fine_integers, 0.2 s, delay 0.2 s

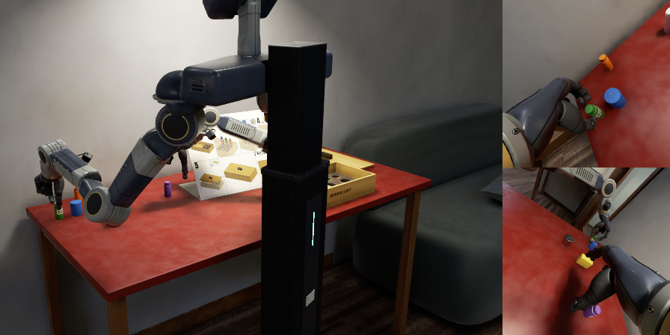R 422 -81 879, 11 20 -97, 48 85 23, 96, tips 15 -12 123, 24 106 124, 7 107 126, -10 40 66, -21 39 60. L 647 202 818, 5 -2 -100, -92 39 -6, 38, tips 15 -20 124, 23 -73 125, 6 -73 125, -10 -40 66, -22 -39 59. Base. Camera -762 1111 1452, 55 -78 -31, -82 -58 0
42210,-8114,87886,7761,29616,3440,9600,1475,-1188,12281,2363,10570,12417,660,10653,12556,-982,4028,6617,-2133,3902,5988,64663,20163,81779,-17156,25885,-690,3813,1536,-1986,12432,2342,-7257,12548,591,-7339,12495,-974,-4034,6606,-2153,-3855,5926,0,0,0

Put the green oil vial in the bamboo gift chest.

42192,-8117,87889,7761,29621,3438,9600,1480,-1198,12278,2369,10569,12418,667,10649,12560,-983,4026,6668,-2083,3917,6056,64626,20199,81403,-17156,25864,-690,2582,1544,-2605,12434,2342,-6462,12549,589,-6693,12496,-978,-4049,6612,-2137,-3851,5929,1,4,1
